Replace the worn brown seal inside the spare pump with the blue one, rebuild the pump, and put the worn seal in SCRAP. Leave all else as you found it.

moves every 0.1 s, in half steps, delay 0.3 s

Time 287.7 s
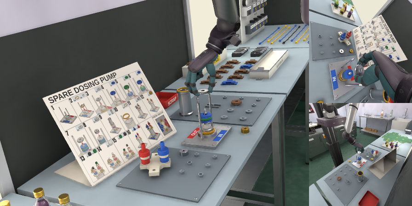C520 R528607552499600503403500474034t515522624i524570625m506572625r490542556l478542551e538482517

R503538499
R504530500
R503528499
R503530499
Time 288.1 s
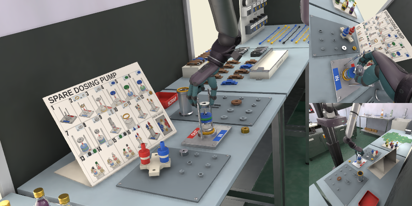C520 R529617552499600503403500474034t515522624i524570625m506572625r490542556l478542551e537490519

R502526501
R502522501
hold
hold
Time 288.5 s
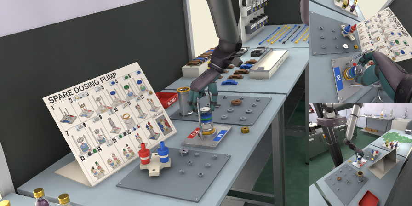C520 R529622552499600503403500474034t515522624i524570625m506572625r490542556l478542551e536495520

hold
Rt500508499i499496500m500495499r500501500
Rt500503500i500499500m500498500
Rt500499500i500501500m500501500r500499500
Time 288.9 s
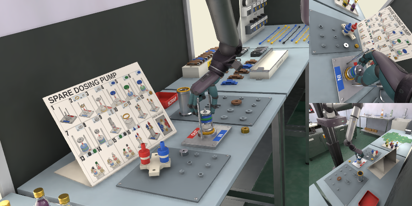C520 R528624552499600503403500474035t515521625i524570625m506572626r490543556l478542551e536497521

Rt500497500i500503500m500503500r500499500
Rt500495500i500505500m500505500
Rt500492500i500509500m500509500r500500503l500498503
Rt500494500m500506500r500499504l500499503
Rt500497500i500504500r500499507l501498506
Rl501500503
Rr500500504l500500503
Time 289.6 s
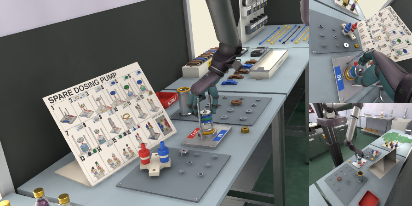C520 R529624552499600503403500474049t515514625i524578625m506579626r490541558l478541552e536497521

Rr500500502l500500502
Rr500500502
R502496501
R502488501l500500501
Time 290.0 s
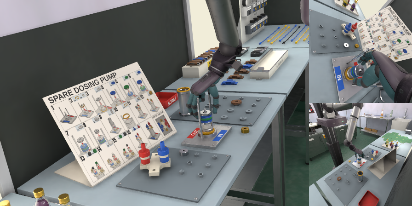C520 R529624552499600503403500474052t515513625i524580625m506581626r490540565l478540558e536497521

R504474502
R504450502l501499501
R504428502e502438480
R502408501
R499398497
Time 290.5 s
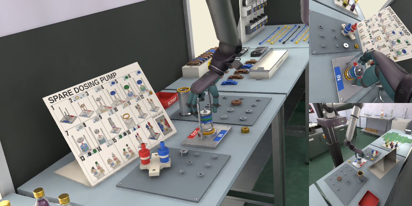C520 R529622552499600503403500474052t515513625i524580625m506581626r490541566l478540559e536494520

R481410476498504499500
R461432451498510499500
R438460425496516498500e506442421
R425482407496518498500e504462413
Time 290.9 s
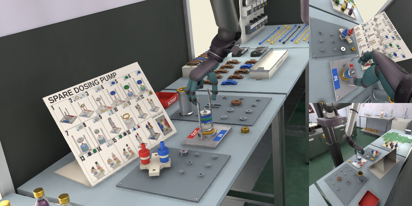C520 R528607552499600503403500475052t515513625i524580625m506581626r490540566l479539559e538481516

R418508400496518500500e499486418
R421532402496516500500e494512431
R433564418e486548447
R450592436497502501500e479578463
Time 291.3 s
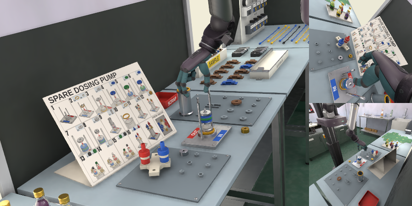C520 R518601541500600502402500482052t515513625i524580625m506581626r490540566l479539559e538473504

R467606457499496502500
R480606471499492502500
R488588480499492502500
R493564487500494500500
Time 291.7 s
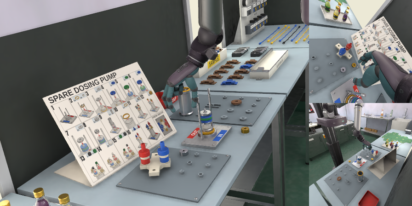C520 R507612528500600500401500487052t515513625i524580625m506581626r490540566l479539559e536483497

R497538494
hold
hold
hold
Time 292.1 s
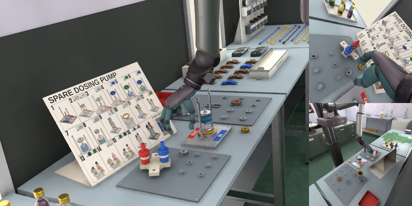C520 R505625525500600499401500484052t515513625i524580625m506581626r490540566l479539559e534493497

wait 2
Rt500498500i499504501m500495498
Rt500490501i496512501m499478487
Rt500481500i494520500m499466469
Rt501479498i494520497m500472460
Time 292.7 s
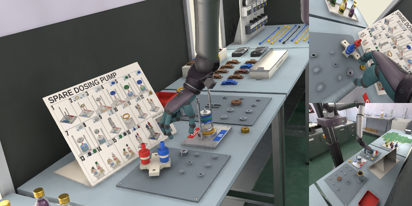C520 R505627524500600500401500483053t515513625i524580625m506580626r490540566l479539559e534495498

Rt500485498i495512497m501486468
Rm501498481
Rm500499491
Rt500499500m500500496
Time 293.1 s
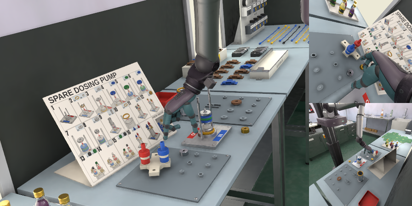C520 R505627524500600500401500483064t515495625i518602625m505547595r490540566l479539559e534495498

hold
hold
R504506500t500511502i499495502
R504512500t500517502i499489502
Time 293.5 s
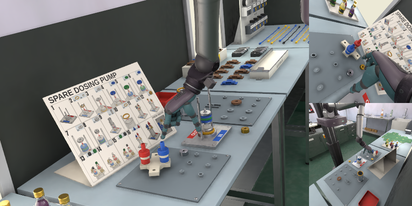C520 R505627524500600500401500483072t515488623i515606624m506544575r490540566l479539559e534495498

R505520498i500489501
R504524497t500510500i500488500
R504528497t500509499i500490499
R504530497497500501500t500510500i500489500
R504530497t500511500i500488500e500532500
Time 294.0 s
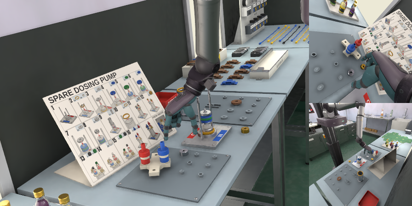C520 R505629524500600500401500483050t515504625i515593626m506544575r490540566l479539559e534498498

R505530498t500510500i500487500
R504528497t500500499i500498500m500500499
R504524497t501505499i501494499m500500498r500500499l500500499
R504520497t500502500i500497500m501500500r500500501l500500501
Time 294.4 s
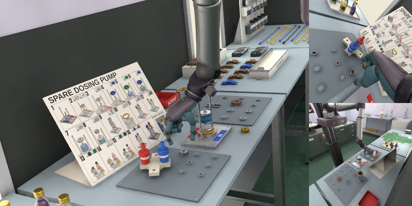C520 R505634524500600499401500483030t515516625i515579625m506544575r490540566l479539559e534503498

R503516499m500500501l500500501
R503512499t500501500i500498500m500500501r500500501l500500501
R503510499t501508499i501492499m500500498r500500498l500500498
R503508499t500503500i500497500m500500499r500500499l500500499
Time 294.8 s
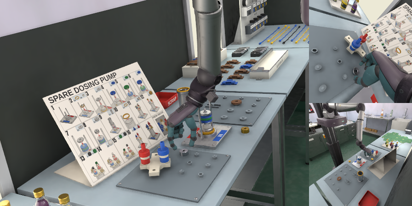C520 R505638523500600499401500483023t515520624i515573625m506544573r490540566l479539559e534506498

R502508501t500507499i500493499m500500498r500500498l500500498
R504508502t499497501i499504501m500500501r500500501l500500501
R504508502
R504508502i500505501m500500502
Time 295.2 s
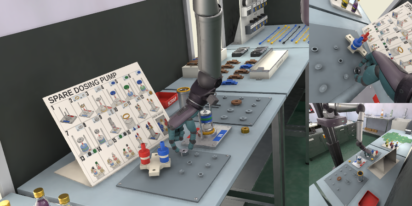C520 R505640523500600498401500483016t516525624i516568625m506543573r490540565l479539559e534508499

R503508499t500506500i500494500
R503506499t500506499i500494499
R503504499t500506500i500495500
R502502501t501504499i501496499
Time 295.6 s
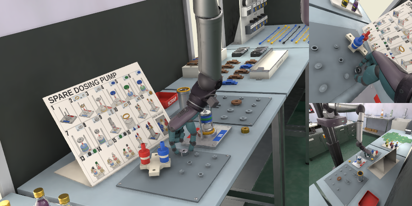C520 R505642523500600498401500483020t515523625i515571626m507543574r490540566l478539560e534509499

Rt501509498i501490498m500500497r500500497l501500498
Rt501514496i502485496
Ri502486496m500500497r500500497l501501497
Rt501515496i502486496m500500497r500500497
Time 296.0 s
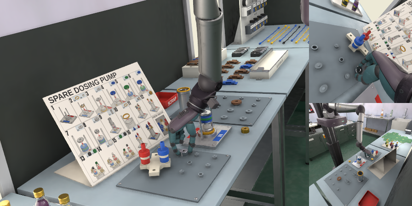C520 R505643523500600498401500483013t515527624i515567626m507543574r490540566l478539560e534510499

Rm500500497r500500497l501500498
Rm500500497r500500497l500500498
hold
R503496499t502514496m500500497r500500497l500500498
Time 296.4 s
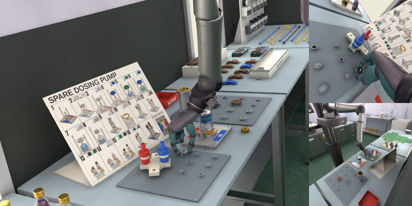C520 R505643523500600498401500483011t515528624i515565625m507543570r490540563l479540557e534510499

R503486499
R502470501m500500497r500501497l500501498
R504452502
R504428505
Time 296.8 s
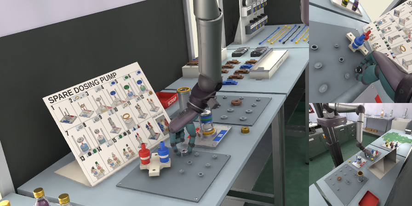C520 R505642523500600499401500483011t515528624i515565625m507544566r490540559l479540553e534510499

R509404509m500501498r500501499l500501499e500416491
R510384515e505396491
R514370521e512384500
R520366529498496499500m500501500r499502499e518380510
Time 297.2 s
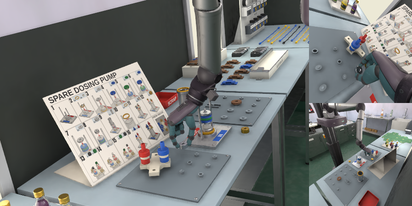C520 R506632524500600499401500483011t515528624i515565625m507544564r490541557l478541552e534500498

R533370541498490499500
R547386560498478499500
R566414579500466500500
R578442595500456500500e511478576
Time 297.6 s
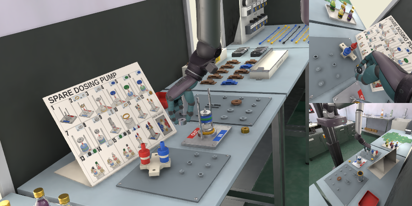C520 R508612528500600498402499481012t515528624i515565625m507545563r490543556l478542551e536482499

R588470605500450500500e505512587
R585496599498450499500
R574524581498458499500
R552542556498470499500
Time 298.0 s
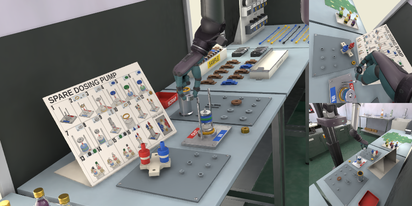C520 R519600542500600499408499461012t515528624i515565625m507545563r490543556l478542551e538475510

R531550531
R514542512
R505526503
hold
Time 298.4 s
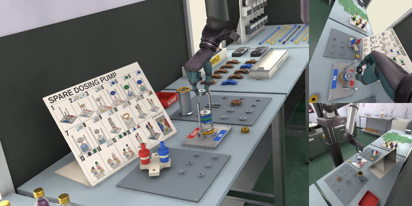C520 R528605552501600498417499444012t515528624i515565625m507545563r490543556l478542551e538483521

hold
hold
hold
R502518501
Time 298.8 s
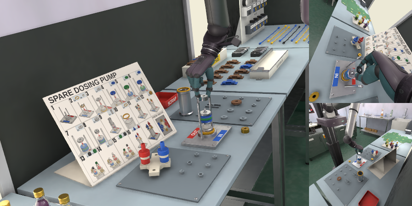C520 R529609553501600498418499443012t515528624i515565625m507545563r490543556l478542551e538486523

R502534501
R502544501
R502540501
R502530501
R502520501t503514496
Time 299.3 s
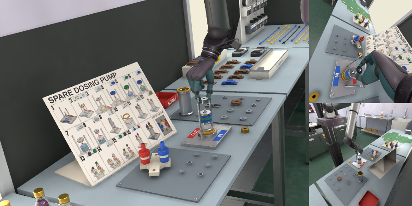C520 R528612553501600498418500443012t515528624i515565625m507545563r490543556l478542551e538488524

R502514501
R502512501
hold
hold
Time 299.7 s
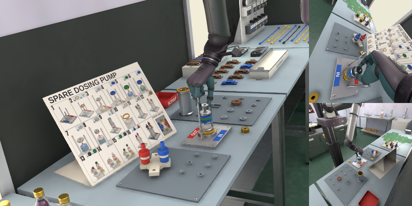C520 R528617553501600498418500443012t516528624i515565625m507545563r490543556l478542551e538494525

hold
hold
R503502499
R503504499
R504502497502506501500
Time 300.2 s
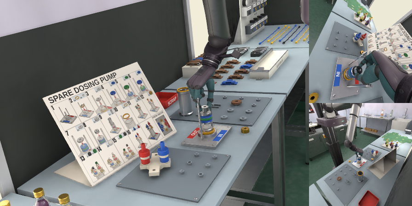C520 R528619553501600498418500443012t516528624i515565625m507545563r490543556l478542551e538494526

R505502496504518502500
R504502493511552504500e495482477
R502502492520586509500e494472465
R502502492528606506500e492466448
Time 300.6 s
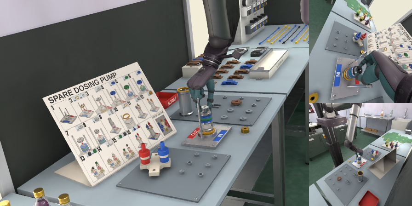C520 R528619553500600499416500446012t515528624i515565625m507545563r490543556l478542551e538494526

R500502491532610504500e488474418
R501502494530610498500e484484384
R500502496530610496500
R499502497527610492500
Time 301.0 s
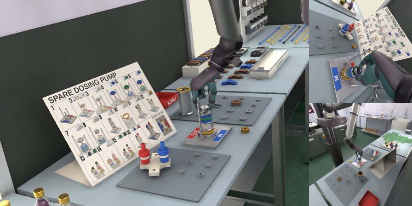C520 R528619553499599512400500493013t515527624i515563625m507545563r490543556l478542551e537489518

R500502500521612491500
R500502500514610492500
R501502498506590497500
R500502496503560499500t500513497i501492498
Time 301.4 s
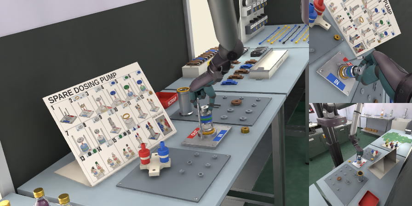C520 R528619553514596524414500550013t516526624i516563625m507545563r490543556l478542551e535489495

R502500496499522502500t500505499i500496499
R504500497499488502500t500498500i500500499
R508498502496450503500t501496500i500501500e481456606
R508498502495420504500t501495500i501502500e480450653
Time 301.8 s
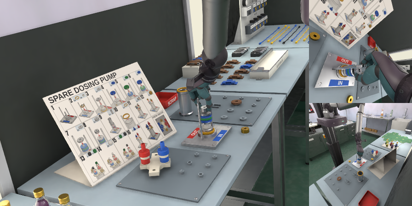C520 R528619553524595519439500579013t515527624i515565625m507545563r490543556l478542551e538496475

R505498498488400509500e487458682
R503498495480392512500t500499500i500502500m500499502r500499502l500500501
R503498495471390512500i499502500m500498506r500498504
R505496496467390507500i499502500m500498507r501497505l501498505e522496660
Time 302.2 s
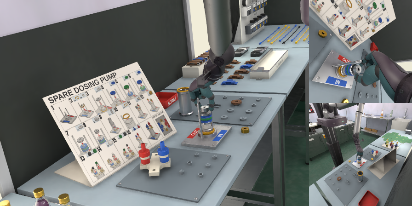C520 R529619554516596524416501554019t516523624i516567625m507545563r490543556l478542551e535489494

R504496500466390504500t499503500i499498500m499500509r500498508l501497508e522510626
R506496501465388497500t499505500i500496500l501498506
R508498502468384492500t499501500r500500504e514532567
R511498504475408491500t500503500i501498500m500500501
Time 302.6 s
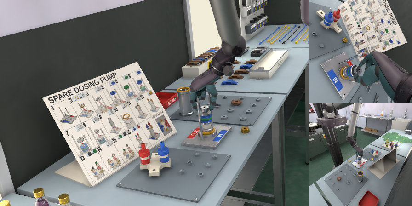C520 R528619553500599514400500496018t516523624i515569625m507543571r490540562l479539556e537488520

R511498504486442492500t500508498i501495498m500500498r500501499l500501499
R511498501493478496500t500513497i501490497m500500497r500500497l501500497
R508498498500504500500t500514496i501487496m500500497l501500497
R505498496509540505500t501512497m500500497r500500497l501500497
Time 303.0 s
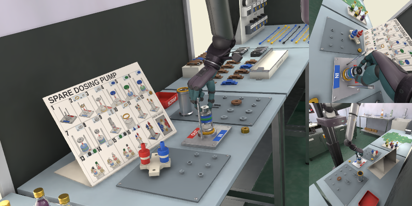C520 R528619553500600500415500447014t516526624i516566625m506544574r490540565l479539559e539492528

R501498494517574507500m500500497r500500497
R502498492523598508500m500500497r500500497l500500498
R502498492528606504500i502488497m500500497r500500497l500500498
R501500494530608500500t503513497m500500497l500500498
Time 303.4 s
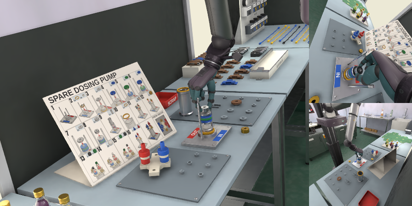C520 R528619553498600503408500460012t514527624i515564625m506544569r490540561l479539555e539490528

R500500496530606496500t503514497m500500497r500501497l500501498
R500500496529606493500
R499500497524606490500i501490497m500501497l500501499e491520315
R501500498516606491500e504538300
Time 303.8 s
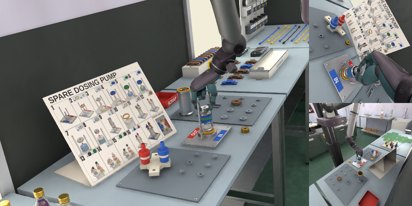C520 R528619553503598518401500517012t515526624i516563625m506544566r490540558l479540553e536487515

R501498498510600494500r499501499l500501499
R501498498505576498500
Rt500509498i501493498r500501500
R504500497499508502500t499501500i500498500r501500500
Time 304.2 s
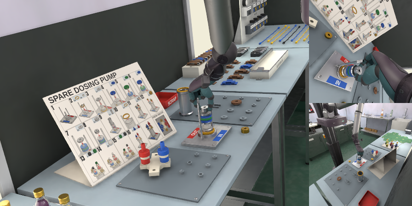C520 R528619553519596523422501562013t516527624i515563625m506545563r490541557l479541552e535489494

R507500499499476502500t500497500i500501500r501499501l500499501
R508498502496444503500t500496500i500502500
R506498501494418506500
R504496497488404509500e494464674
